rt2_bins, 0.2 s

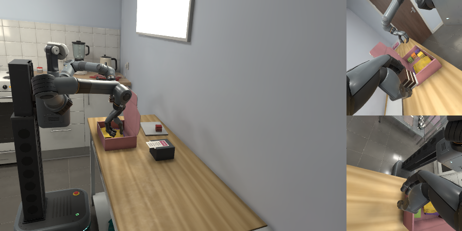R 358 -378 946, 37 -7 -93, -83 42 -36, 26, tips 17 25 123, 25 68 124, 6 68 124, -15 69 121. L 413 101 998, 13 -21 -97, -1 98 -21, 39, tips 16 -18 123, 26 -73 124, 6 -74 124, -13 -41 61. Base. Camera 137 -1598 1478, 38 87 -32, 92 -37 9

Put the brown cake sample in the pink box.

0 128 128 128 128 128 128 186 128 128 128 128 128 128 128 128 128 128 128 128 124 95 128 128 128 128 190 128 128 128 128 128 128 128 128 128 128 128 128 128 128 128
